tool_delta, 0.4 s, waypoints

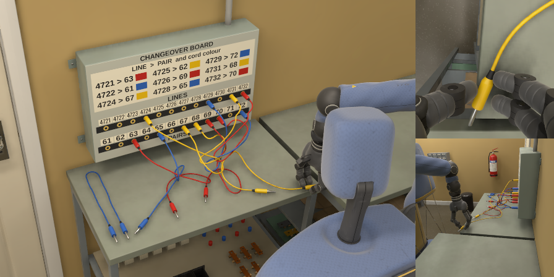R 384 1292 1483, -3 99 10, -48 -10 87, 16, tips 0 -20 176, 15 19 177, -15 19 177. Base. Camera 1312, 2 60 80, 100 -3 0

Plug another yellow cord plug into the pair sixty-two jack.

R498497504478497501501t500500500i500500500m500499500 B500500500
